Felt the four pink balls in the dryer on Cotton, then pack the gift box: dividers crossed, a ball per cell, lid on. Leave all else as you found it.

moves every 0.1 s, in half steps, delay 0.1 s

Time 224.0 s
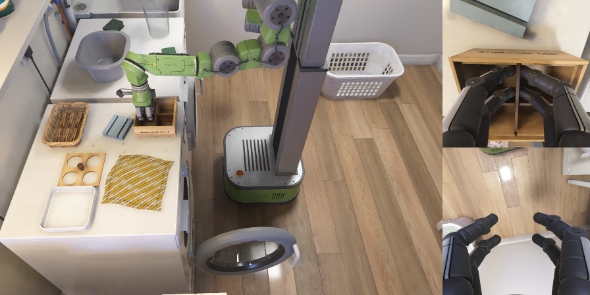C552 R558774675500600503401500514051t518467646i518533647m482533647r482467646e541719599 L430748484499600501497499600003t518512646i518492647m482492646r482511646e505690498

L501492498t500513500i500484500m500485500r500513500
L500480500t500516500i500481500m500481500r500517500e498498499
L503462502t500518501i500480500m500480501r500519501e499494502
Re500502500 L508436514501498503500t500517500i500481499m500481500r500518500e509478505
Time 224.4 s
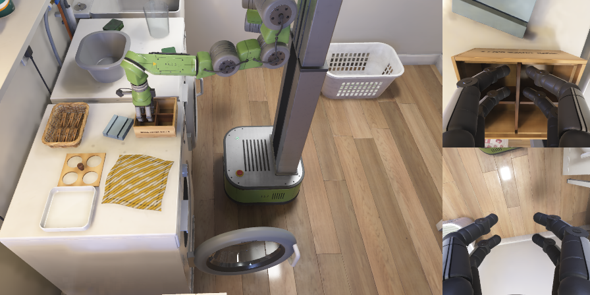C552 R558774675500600503401500514051t518467646i518533647m482533647r482467646e541719599 L429746484499600501497499600034t518526646i518477647m482477646r482525646e505690498

Re500502500 L516422528500496504500t500518500i500481500m500481500r500518500e521470512
L532440557499492511500t500518500i500481500m500481500r500519500e544496523
Re500504500 L546468584498490515500t500511500i500486500m500486500r500513500e565534532
L555486601500488516500
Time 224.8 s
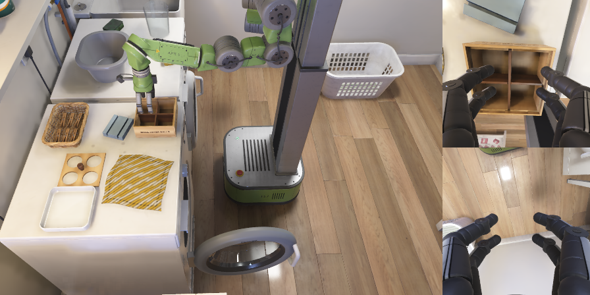C552 R558773675501600503401500514051t518467646i518533647m482533647r482467646e541720599 L432734490495600501494499600073t518546647i518457647m482457647r482544647e510687500

L555488601502488517500
L556490599502488520500
L556488592501492526500
L553488572501500531500
